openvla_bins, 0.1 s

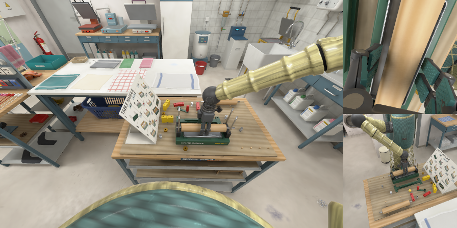R 188 78 729, 1 70 71, -2 71 -70, 70. Base. Camera 685, 0 -70 -71

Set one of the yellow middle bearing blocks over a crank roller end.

128 125 125 128 128 128 159 128 128 128
